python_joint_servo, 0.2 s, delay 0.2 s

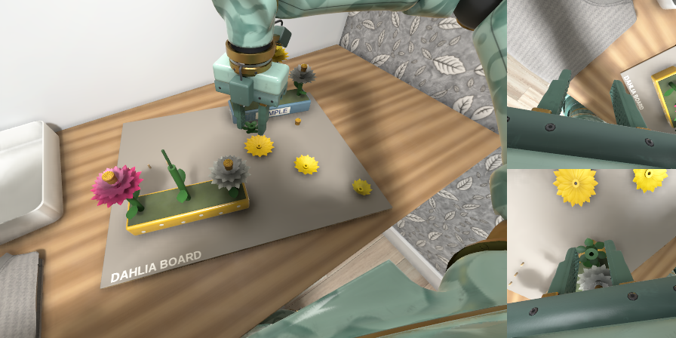R joints 124 39 -100 111 -108 105 -95, 484 -154 942, 0 0 -100, -74 -68 0, 34. L joints 143 82 -93 133 -119 144 -143, 340 342 1031, 0 0 -100, 61 -79 0, 52. Torso joints 204. Base. Head -24 54. Camera 195 -30 1226, 54 -24 -81, -41 -91 0
right.servo_j([2.161, 0.677, -1.753, 1.933, -1.893, 1.828, -1.664])
right.gripper.move(0.034)
left.servo_j([2.491, 1.428, -1.632, 2.313, -2.070, 2.507, -2.501])
left.gripper.move(0.052)
torso.move(0.204)
base.move(0.000, 0.000, 0.000)
head.move(-0.419, 0.942)

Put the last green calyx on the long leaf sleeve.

right.servo_j([2.225, 0.427, -1.651, 1.834, -1.806, 1.895, -1.623])
right.gripper.move(0.031)
left.servo_j([2.491, 1.429, -1.631, 2.312, -2.069, 2.506, -2.502])
head.move(-0.416, 0.941)
